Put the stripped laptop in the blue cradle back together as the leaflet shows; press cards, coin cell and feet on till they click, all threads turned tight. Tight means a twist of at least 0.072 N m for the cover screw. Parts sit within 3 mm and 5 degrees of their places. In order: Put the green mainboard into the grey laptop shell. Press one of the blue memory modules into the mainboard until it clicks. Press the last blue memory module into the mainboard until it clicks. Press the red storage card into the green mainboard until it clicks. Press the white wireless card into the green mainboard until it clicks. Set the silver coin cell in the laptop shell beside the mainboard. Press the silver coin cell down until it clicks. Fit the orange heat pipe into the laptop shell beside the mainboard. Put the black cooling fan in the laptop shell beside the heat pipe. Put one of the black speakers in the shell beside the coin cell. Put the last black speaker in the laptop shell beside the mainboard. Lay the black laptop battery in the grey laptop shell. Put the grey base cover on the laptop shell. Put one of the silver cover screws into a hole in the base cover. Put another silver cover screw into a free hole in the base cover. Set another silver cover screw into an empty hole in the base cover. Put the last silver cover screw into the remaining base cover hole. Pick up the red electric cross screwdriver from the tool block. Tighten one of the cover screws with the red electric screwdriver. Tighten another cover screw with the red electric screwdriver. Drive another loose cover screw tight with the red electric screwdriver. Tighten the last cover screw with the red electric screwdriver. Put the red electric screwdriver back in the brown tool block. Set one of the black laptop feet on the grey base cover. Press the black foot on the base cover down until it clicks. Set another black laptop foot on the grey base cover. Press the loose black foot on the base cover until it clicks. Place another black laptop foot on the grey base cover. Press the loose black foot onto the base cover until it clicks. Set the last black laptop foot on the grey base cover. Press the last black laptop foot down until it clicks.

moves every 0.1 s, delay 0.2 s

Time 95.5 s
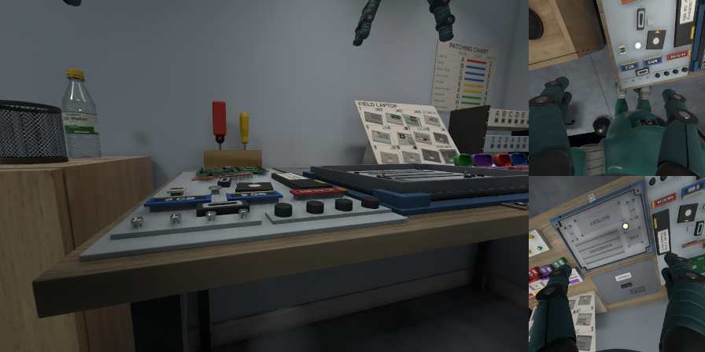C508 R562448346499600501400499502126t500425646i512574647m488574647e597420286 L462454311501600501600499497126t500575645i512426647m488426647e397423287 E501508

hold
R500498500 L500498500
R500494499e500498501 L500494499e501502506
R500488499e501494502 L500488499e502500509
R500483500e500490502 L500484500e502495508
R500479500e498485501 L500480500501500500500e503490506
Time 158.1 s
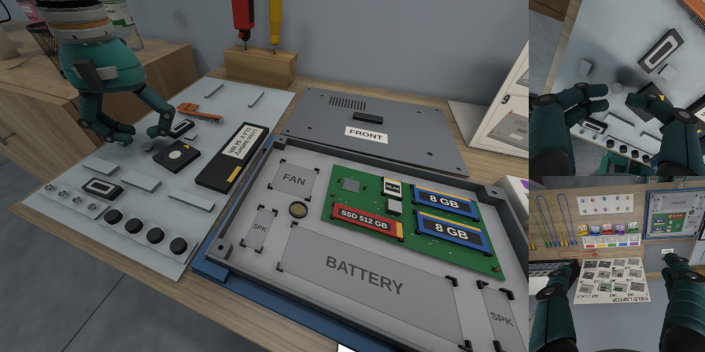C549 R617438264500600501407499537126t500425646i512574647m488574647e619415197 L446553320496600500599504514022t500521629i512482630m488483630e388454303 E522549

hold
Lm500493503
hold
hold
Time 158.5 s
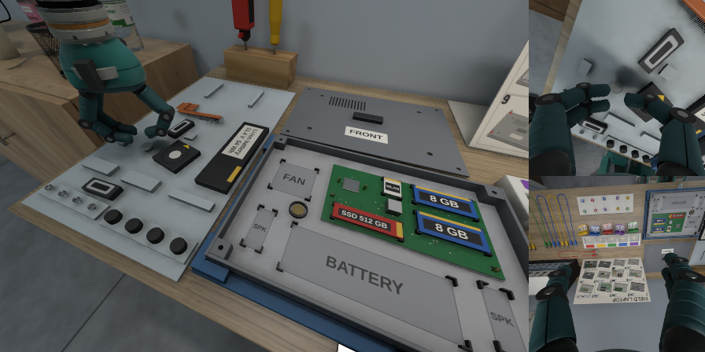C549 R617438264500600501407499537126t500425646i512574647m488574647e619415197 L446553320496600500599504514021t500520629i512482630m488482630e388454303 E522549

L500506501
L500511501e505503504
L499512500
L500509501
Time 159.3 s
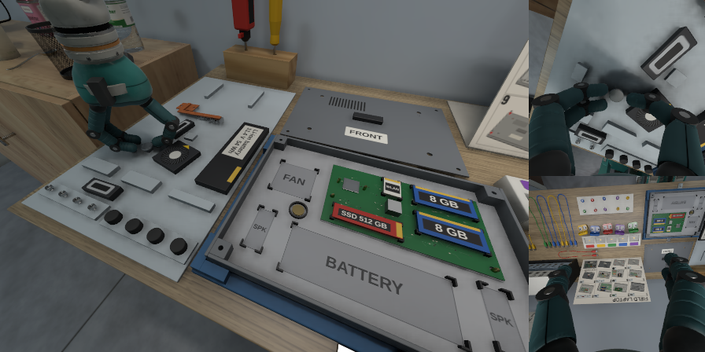C549 R617438264500600501407499537126t500425646i512574647m488574647e619415197 L446558320496600500599504515023t500521630i512481631m488481631e390457304 E522549

Lt500493500i500505500m500505500
Li500505500m500505500
Lt500496500i500505500m500505500
Li500505500m500505500
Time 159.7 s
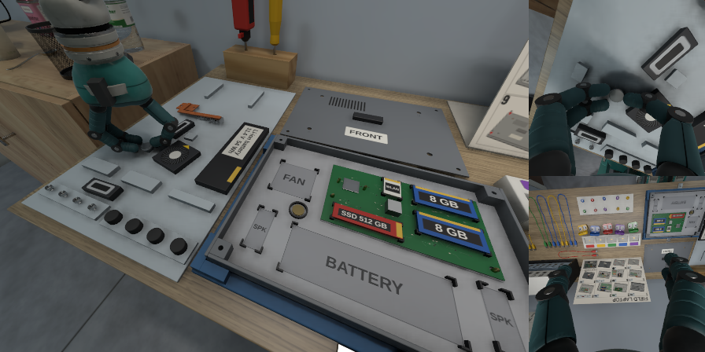C549 R617438264500600501407499537126t500425646i512574647m488574647e619415197 L446558320496600500599504515014t500516630i512484631m488484631e390457304 E522549

Lt500502500i500501500m500501500
Lt500500498i500501498m500501498
Lt500498497i500502498m500502498
Lt500496497i500504498m500504498
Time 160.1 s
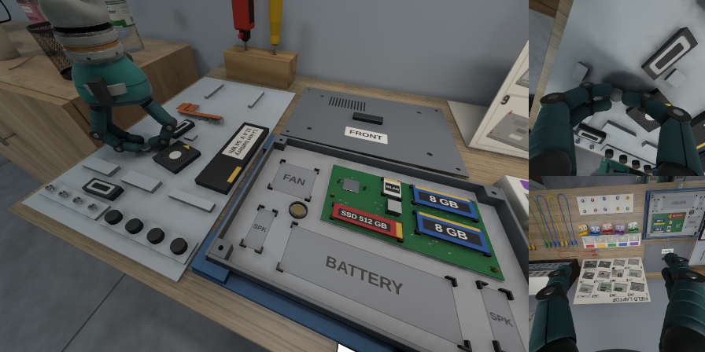C549 R617438264500600501407499537126t500425646i512574647m488574647e619415197 L446558320496600500599504515011t500515630i512487631m488486631e390457304 E522549

Lt500496498
hold
Li500502500
hold
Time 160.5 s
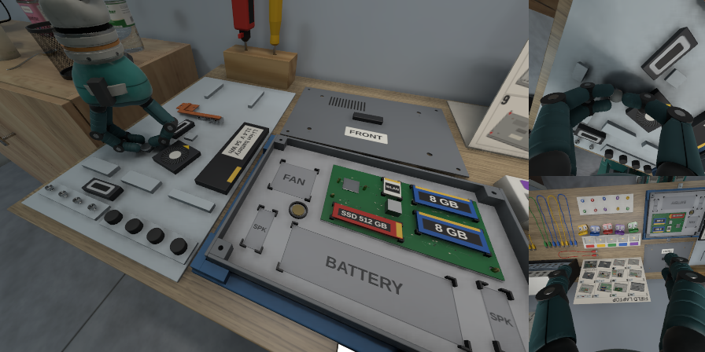C549 R617438264500600501407499537126t500425646i512574647m488574647e619415197 L446558320496600500599504515011t500515629i512489630m488486631e390457304 E522549

L500499500
L500492500
L502483499
L510473495
L522467489
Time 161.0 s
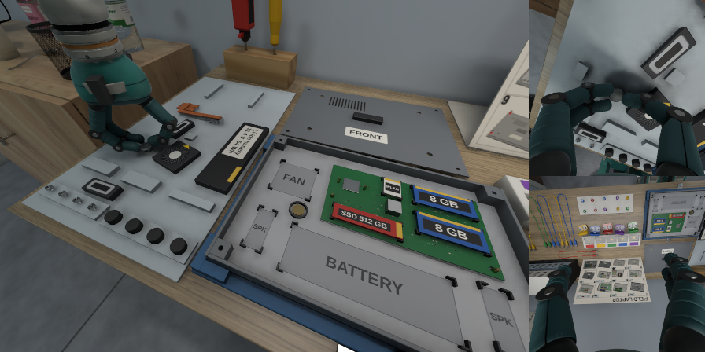C549 R617438264500600501407499537126t500425646i512574647m488574647e619415197 L446556320496600500599504515010t500515629i512488631m488486631e389456304 E522549

L537474480
L550486473e535507525
L555495470e546513529
L556499470e554516528
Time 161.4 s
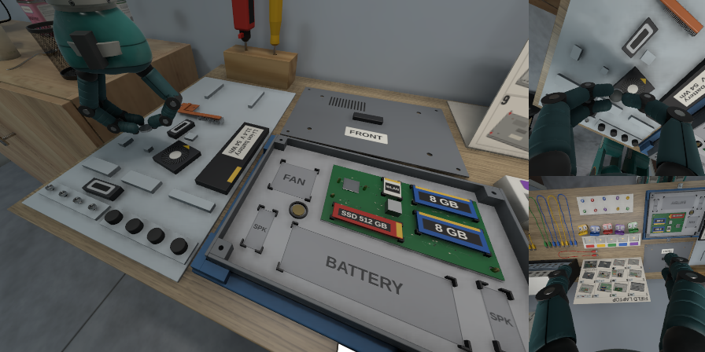C549 R617438264500600501407499537126t500425646i512574647m488574647e620415197 L459544314496600500599504515010t500515629i512488631m488486631e397454309 E522549

L557500470e559517524
L556501469e563518519
L556500470500501500500e565516513
L555503470e565517507
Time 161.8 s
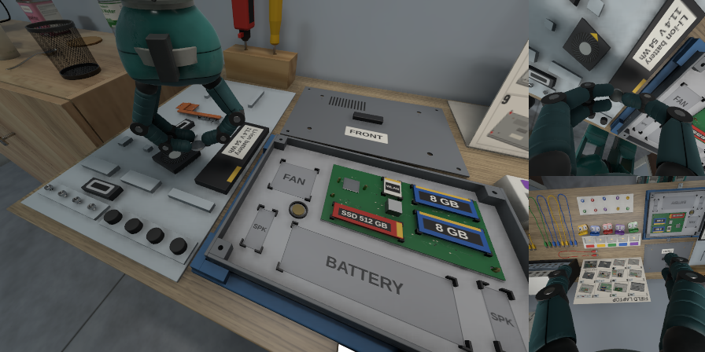C549 R617438264500600501407500537126t500425646i512574647m488574647e619415197 L484543301496600500599504515010t500515629i512488631m488486631e422461320 E522549

L551509473e560518501
L543516476e550520497
L525520486e530518496
L509519495
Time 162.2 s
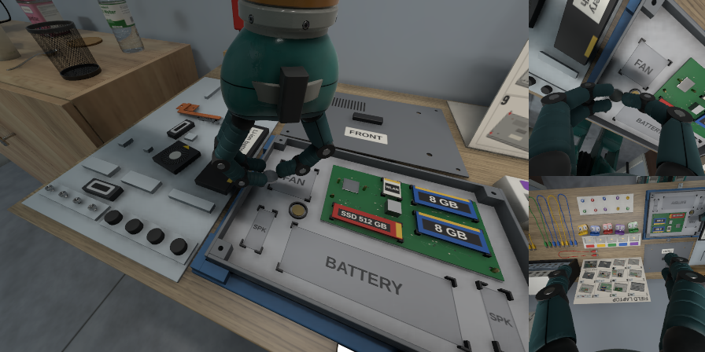C549 R617438264500600501407499537126t500425646i512574647m488574647e619415197 L504545290495600500599504514010t500515629i512488631m488486631e443467321 E522549

L501511499t500497499i500503498
L500504500
hold
L500500500
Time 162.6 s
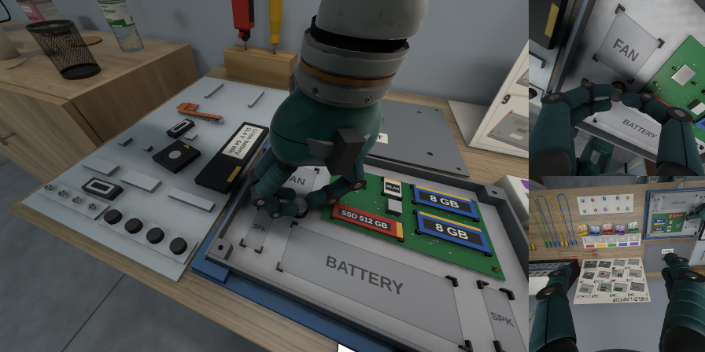C549 R617438264500600501407499537126t500425646i512574647m488574647e620415197 L511552286496600500599504514010t500515629i512488631m488486631e451473320 E522549

hold
hold
hold
L500503501500499500500
L500506501
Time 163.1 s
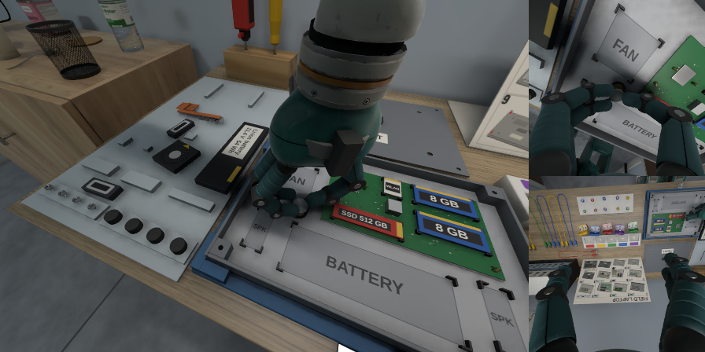C549 R617438264500600501407499537126t500425646i512574647m488574647e619415197 L511552286496600500599504514010t500515630i512489630m488487630e451473320 E522549

L500506501
L500505500500500499500
hold
hold
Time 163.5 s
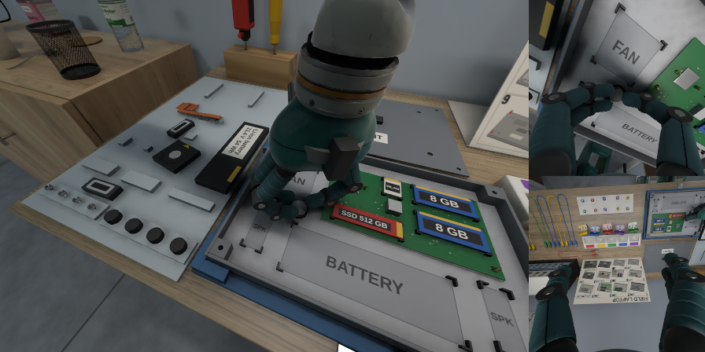C549 R617438264500600501407499537126t500425646i512574647m488574647e619415197 L511554286496600500599504515010t500515630i512489630m488487630e451474320 E522549

hold
Li500501499m500503499
Lt500499500m500501500
Lt500501500i500499500m500499500
Lt500503500i500497500m500497500
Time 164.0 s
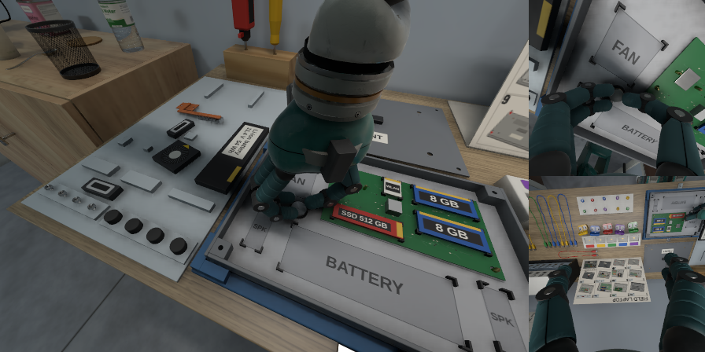C549 R617438264500600501407499537126t500425646i512574647m488574647e619415197 L511555286497600500599503515010t500515630i512488630m488487631e451474320 E522549

Lt500504500i500495501m500495500
Lt500504500i500494501m500495500
hold
hold
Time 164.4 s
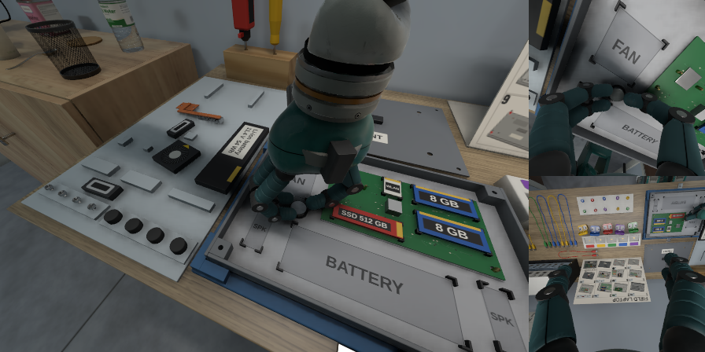C549 R617438264500600501407499537126t500425646i512574647m488574647e619415197 L511555286497600500599503515016t500518630i512486630m488484630e451474320 E522549

Li500498500
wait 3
L496496500500500503500
L493493500499500505500
L491497499499500506500
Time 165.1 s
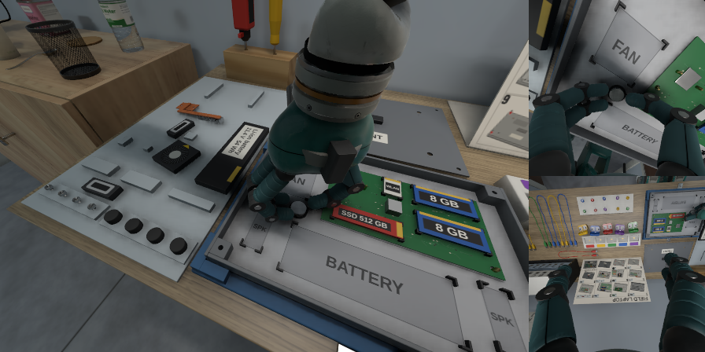C549 R617438264500600501407499537126t500425646i512574647m488574647e619415197 L511555286496600500599504515021t500520630i512482631m488481631e451474320 E522549

L490502499499500506500
L494502499
hold
hold
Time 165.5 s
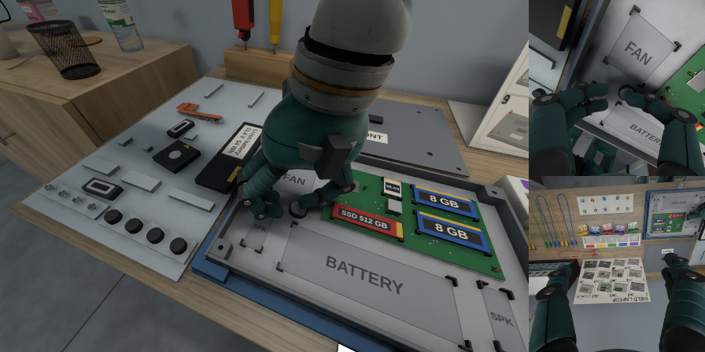C549 R617438264500600501407499537126t500425646i512574647m488574647e619415197 L507554286488599499598512515021t500520630i512482631m488481631e451473320 E522549

hold
L500503500
L499508500
L498511500
L497513499
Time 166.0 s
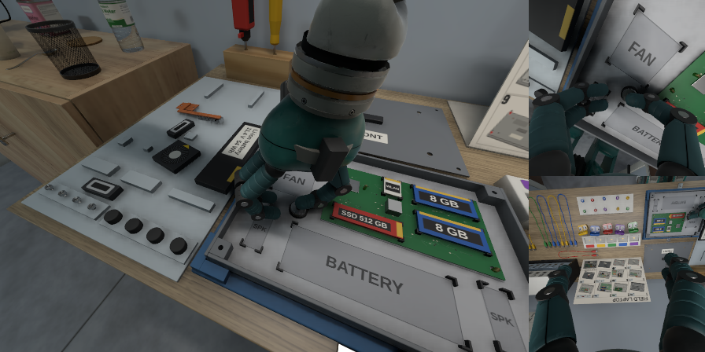C549 R617438264500600501407499537126t500425646i512574647m488574647e619415197 L507554286488599499598512515021t500519629i512482631m488481631e451473320 E522549

L496513499
L495512499t500503506
L494513499t500504507
L494513499t500506509
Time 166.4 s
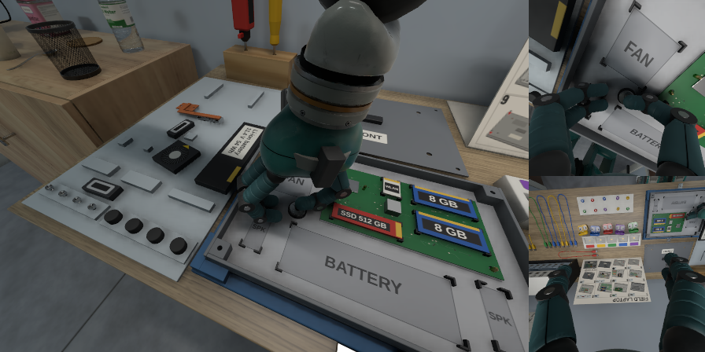C549 R617438264500600501407499537126t500425646i512574647m488574647e619415197 L508556286490599499598510515018t500516624i512482631m488481630e451475320 E522549

L494514499t500507511
L493514499t500508512
Lt500510513m500500501
Lt500512513
Lt500513514
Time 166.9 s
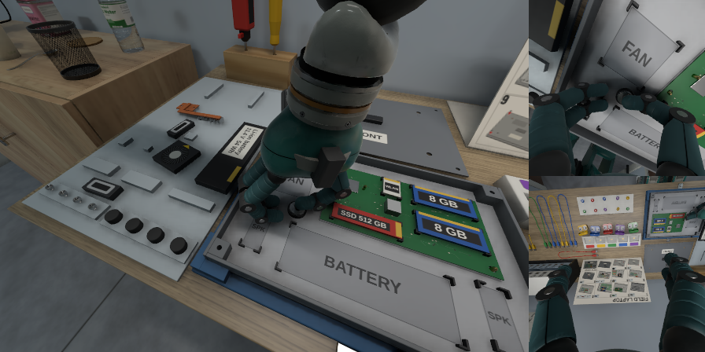C549 R617438264500600501407499537126t500425646i512574647m488574647e619415198 L508556286491600499598509515016t500515624i512482631m488482630e451475320 E522549

Lt500514514
L493515499t500515515
L494512499t500516515
L494506499t500517515
L496498499t500517514
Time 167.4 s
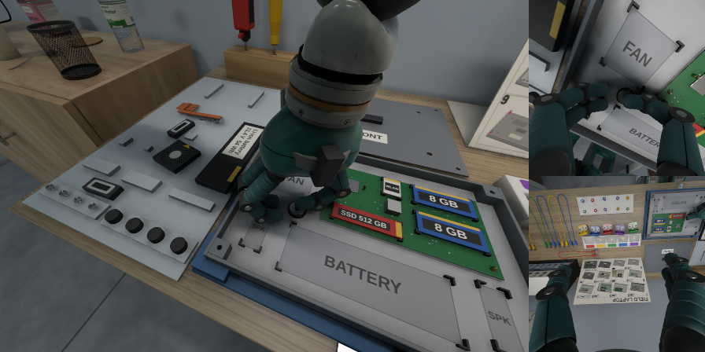C549 R617438264500600501407499537126t500425646i512574647m488574647e620415198 L508556286491600499598509515017t500515625i512482631m488482631e451475320 E522549

L499488500500500502500t500517512
L503481500500500500500t500515508
L504478501501500499500t500508502
L502482500t500492493
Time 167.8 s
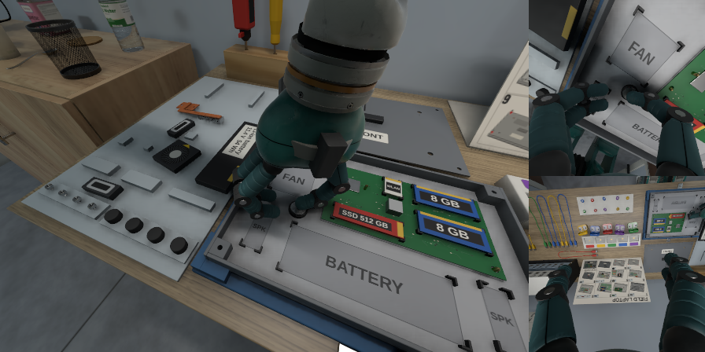C549 R617437264500600501407499537126t500425646i512574647m488574647e620415197 L507551286490599499598510515031t500529639i512482631m488482631e451471321 E522549

Lt500487491
L500498500t500488491
hold
hold
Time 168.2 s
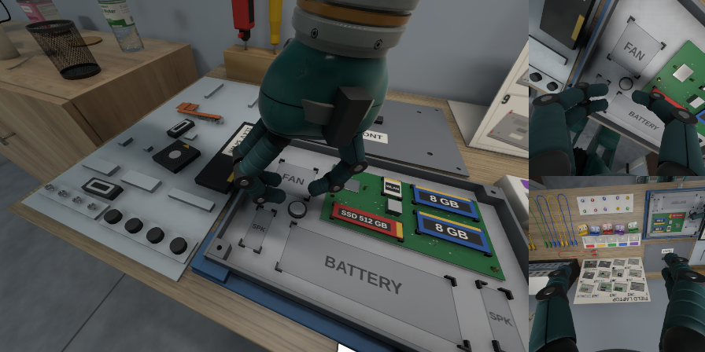C549 R617437264500600501407499537126t500425646i512574647m488574647e619415197 L508545286491600500598509515025t500524633i512482631m488482631e450468321 E522549

hold
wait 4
Lt500506506i500494506m500494506
Lt500521515i500477515m500477515
Lt500540517i500457517m500457516
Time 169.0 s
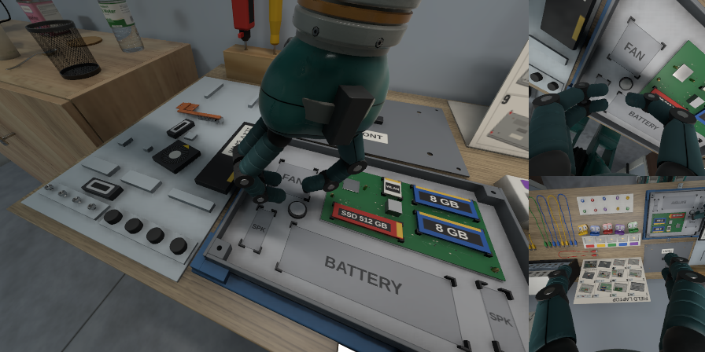C549 R617438264500600501407499537126t500425646i512574647m488574647e619415197 L508545286490600500598509515023t500520631i512481632m488481632e450468321 E522549

Lt500545511i500452510m500452510
Lt500533503m500466502
Lt500521498i500482498m500482498
hold
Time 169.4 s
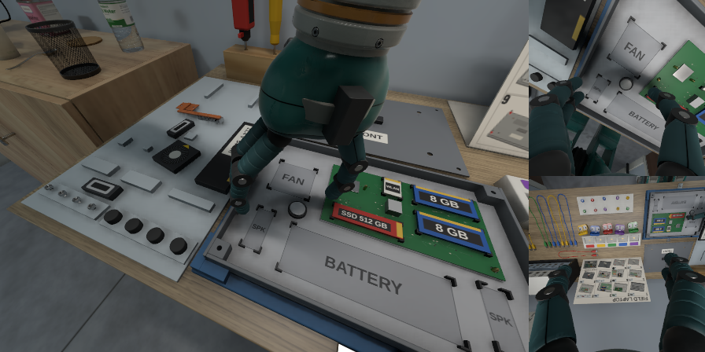C549 R617438264500600501407499537126t500425646i512574647m488574647e619415197 L508545286490600500598509515117t500566648i512432648m488432648e450468321 E522549

Li500498499
L499500501
L496498506500499500500
L490495513500497500500t500496500i500504500m500504500
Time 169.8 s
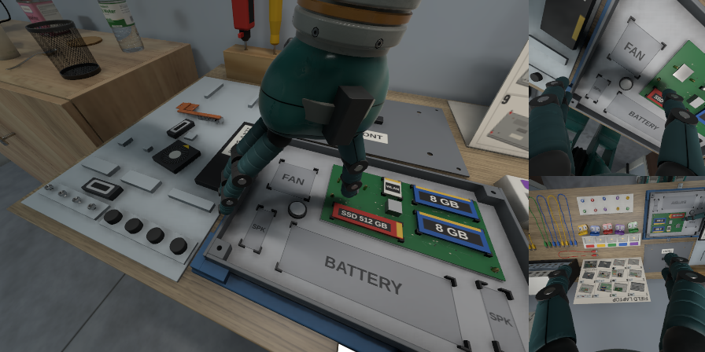C549 R617438264500600501407499537126t500425646i512574647m488574647e619415197 L508545286490600500598509515126t500575646i512426647m488426647e450468321 E522549

L481496524499493499500t500488500i500512500m500512500
L474498534499489499500
L469499541499485499500t500490499i500510499m500510499e453489499
L466500544499481499500t500493499i500510499m500510499e451488495
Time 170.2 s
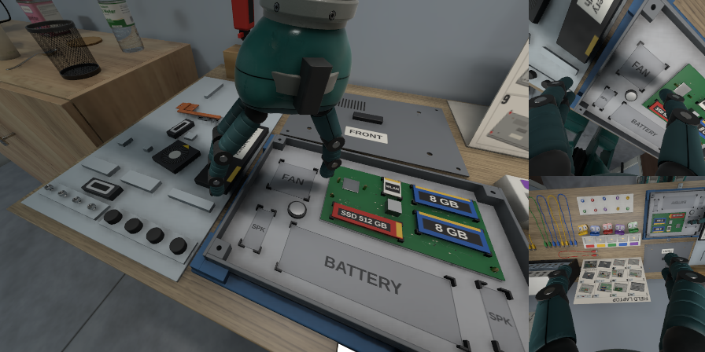C549 R617438264500600501407499537126t500425646i512574647m488574647e619415197 L502543294491600499597509522117t500568646i512434647m488434647e443466322 E522549

L465501545500478498500t500494500i500511500m500511500e452491492
L466501545500477498500t500494500i500512500m500512500e456492490
L465501545499476498500t500494500i500513500m500512500
L466499546500476497500t500493500i500512500m500512500
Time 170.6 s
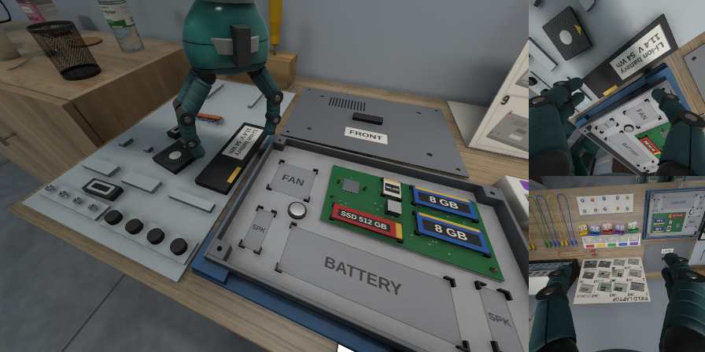C549 R617438264500600501407499537126t500425646i512574647m488574647e619415197 L487543313495600496586507550095t500559646i512447647m488446647e422462320 E522549

L465501545501476497500t500492500i500512500m500512500
L465501545501477497500t500491500i500512500m500512500
L465501545501479498500t500491500i500512500m500512500
L466501544501481498500t500491500i500505500m500506500
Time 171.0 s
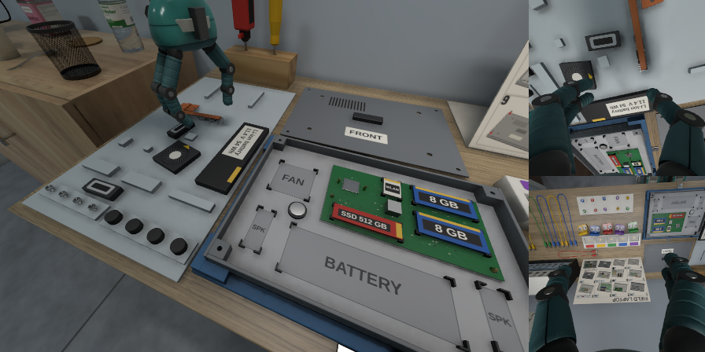C549 R617438264500600501407499537126t500425646i512574647m488574647e619415197 L469543335502600495560503580070t500549646i512462647m488462647e403459313 E522549

L469504540501484498500t500491500i500505500m500505500
L474506534501488498500t500489500i500504500m500504500
L484510522501494499500t500488500e500502500
L492511510501498500500t500495499i500505499m500506499
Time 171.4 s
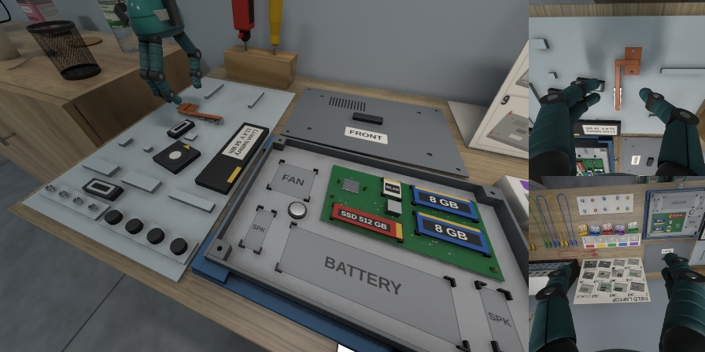C549 R617438264500600501407499537126t500425646i512574647m488574647e619415197 L456545352507600496539501592051t500538646i512470647m488469647e398460310 E522549

L498507503t500479494i500517495m500518495
Lt500494499i500504499m500504499
Lt500500501i500496501m500496501
hold
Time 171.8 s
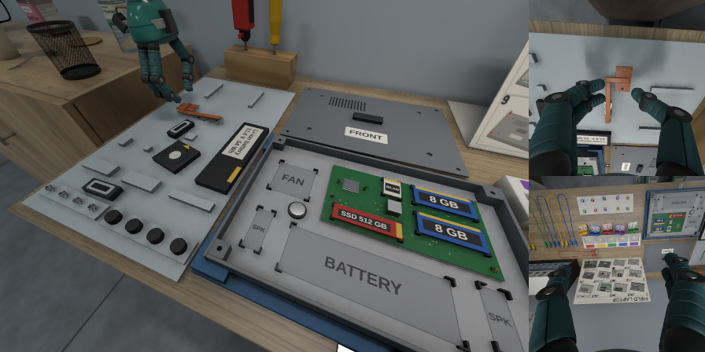C549 R617438264500600501407499537126t500425646i512574647m488574647e619415197 L453548355507600497537500593023t500522643i512481644m488482644e399460311 E522549

hold
hold
hold
L501507500
L502514499
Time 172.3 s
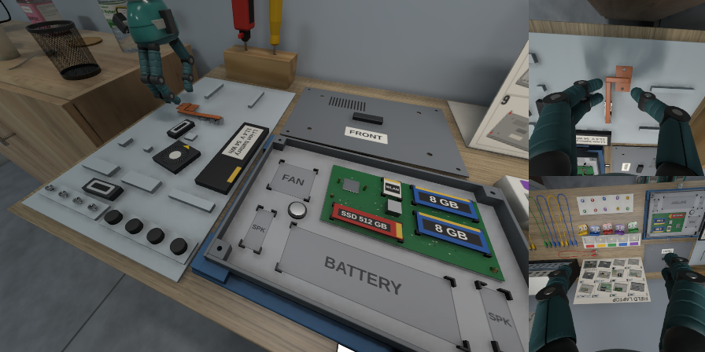C549 R617438264500600501407499537126t500425646i512574647m488574647e619415197 L453548355507600497537500593039t500529645i512472646m488473647e399460311 E522549

L502516499
L501512500
L500507500
hold
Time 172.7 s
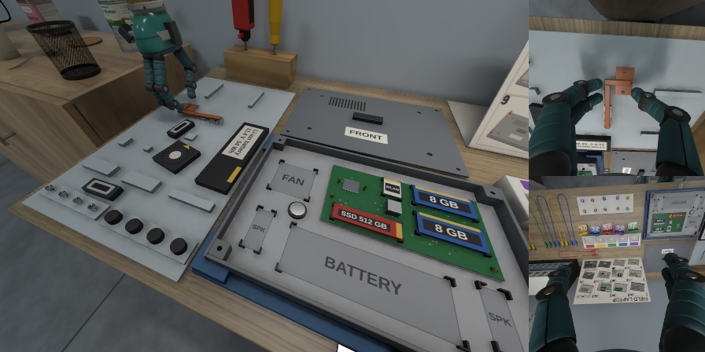C549 R617438264500600501407499537126t500425646i512574647m488574647e619415197 L454553355507600497537500593040t500529645i512472646m488472647e400464311 E522549

hold
Lt500496500i500504500m500504500
Lt500495500i500505500m500505500
Lt500495500m500505500
Lt500495500i500505500m500505500
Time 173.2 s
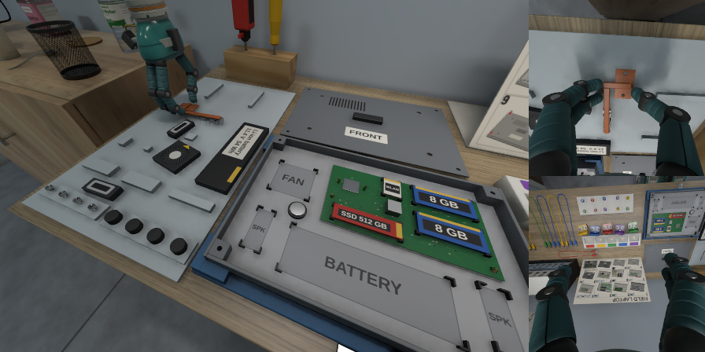C549 R617438264500600501407499537126t500425646i512574647m488574647e619415197 L454554355507600497537500593037t500527645i512473646m488474647e400464311 E522549

Lt500495500i500505500m500500499
Lt500495500i500505500m500499500
L500501500t500495500i500505500
Lt500495500i500505500
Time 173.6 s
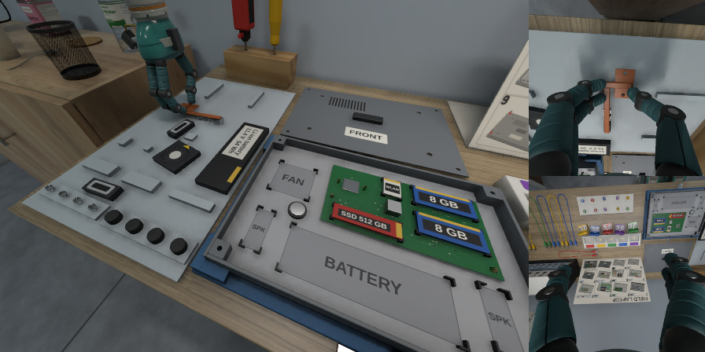C549 R617438264500600501407499537126t500425646i512574647m488574647e619415197 L454554355507600497537500593028t500522646i512478647m488477647e400464311 E522549

Lt500499500i500501500m500501500
Lt500494497i500505498m500505499
Lt500488495i500510497m500509498
Lt500485494i500513496m500511497
Lt500485494
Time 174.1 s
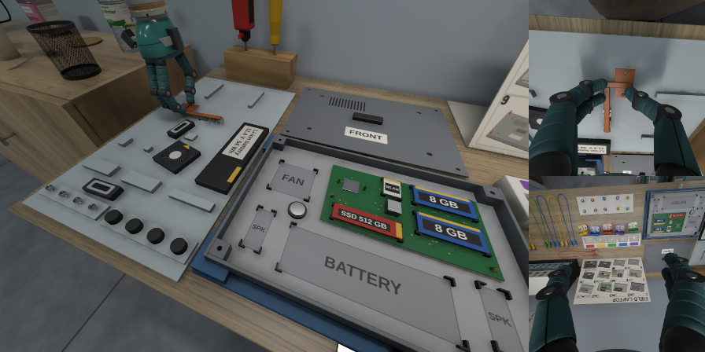C549 R617438264500600501407499537126t500425646i512574647m488574647e619415197 L454554355507600497537500593024t500519645i512478647m488478646e400464311 E522549

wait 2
L500494500
L502485498500502500500
L510476493501511499500
L518473486501521499500
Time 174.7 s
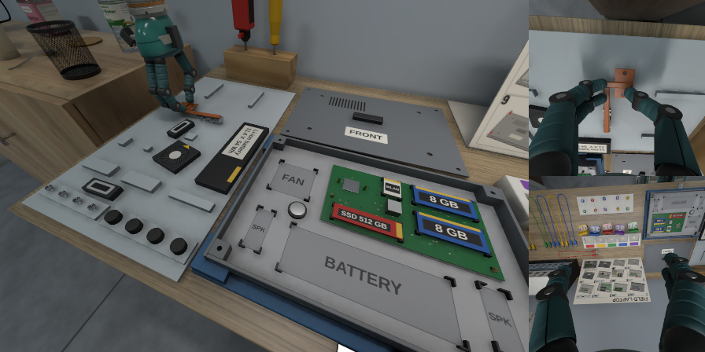C549 R617438264500600501407499537126t500425646i512574647m488574647e619415197 L454551354507600497538500592024t500519645i512478647m488478646e400462311 E522549

L526480481502527499500
L530489479502531499500
L530496478501532499500
L528498479501532498500
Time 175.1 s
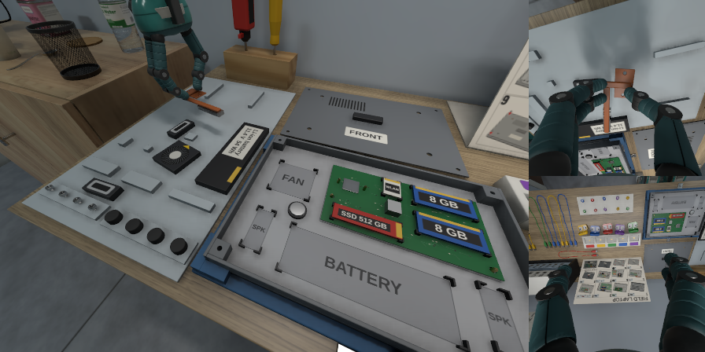C549 R617438264500600501407499537126t500425646i512574647m488574647e619415197 L465542347507600498570497571024t500519645i512478647m488478646e401459312 E522549

L527500480501532498500e515501507
L526500482501532499500
L525500483501532499500
L523501482501532499500
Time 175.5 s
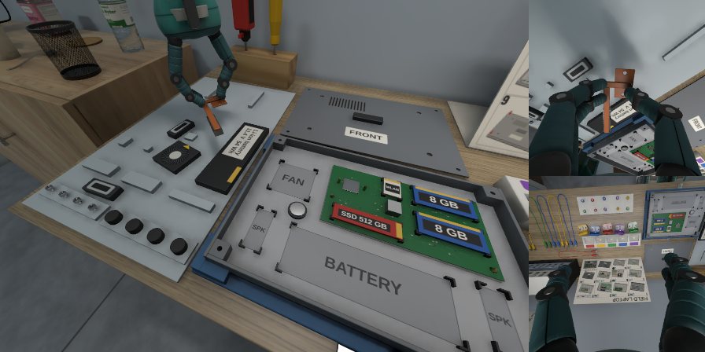C549 R617438264500600501407499537126t500425646i512574647m488574647e619415197 L477542339507600496595495530024t500519645i512478647m488478646e408460315 E522549

L523500483501532499500
L523500483501532499500
L523500483501532499500
L523500483501532499500
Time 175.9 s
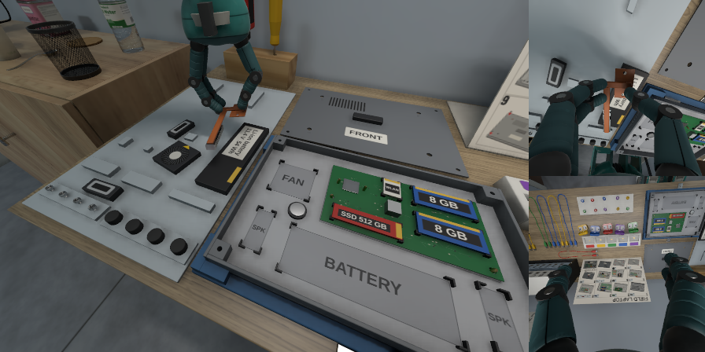C549 R617438264500600501407499537126t500425646i512574647m488574647e619415197 L487542331506600495598494481024t500519645i512478647m488478646e415462318 E522549

L523500484501532499500e522500506
L522500484501532499500
L523500483502532499500
L524500483502532500500
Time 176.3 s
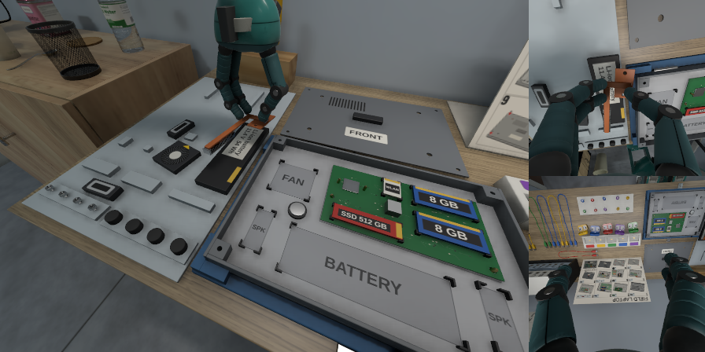C549 R617438264500600501407499537126t500425646i512574647m488574647e619415197 L496542325504600494581493442024t500519645i512478647m488478646e422463320 E522549

L524500482501532500500
L524500482501532500500
L525500481502532500500
L527500480502532499500
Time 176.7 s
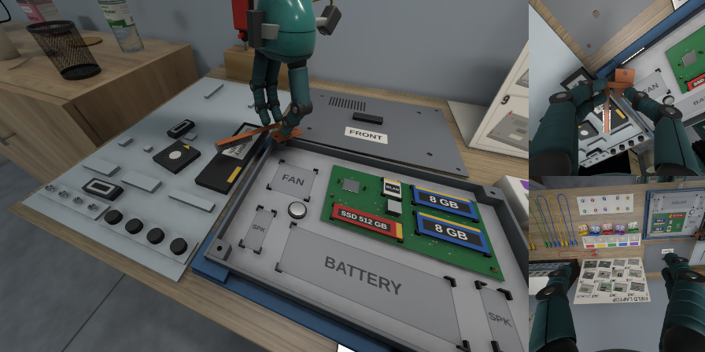C549 R617438264500600501407499537126t500425646i512574647m488574647e619415197 L507542317501600495545495411024t500519645i512478647m488478646e433464321 E522549

L529500479502532499500
L531500478502532500500
L532503476502530500500
L531506477502526500500e537502493
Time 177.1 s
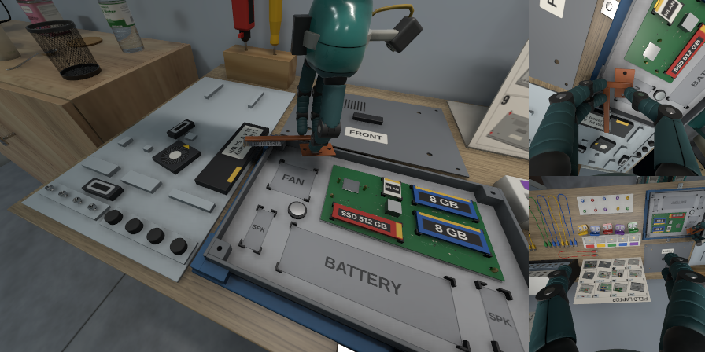C549 R617438264500600501407499537126t500425646i512574647m488574647e619415197 L521542307500600498491498400024t500519645i512478647m488478646e450465321 E522549

L522510483501517500500e527503494
L512512491501509499500
L504508497500503499500
hold
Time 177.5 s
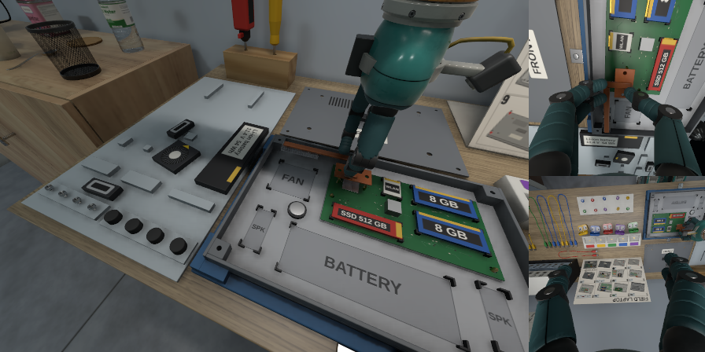C549 R617438264500600501407499537126t500425646i512574647m488574647e619415197 L530546300499600500465500406024t500519645i512478647m488478646e461466319 E522549

L500500500
hold
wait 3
L499503500500501500500
L498505499
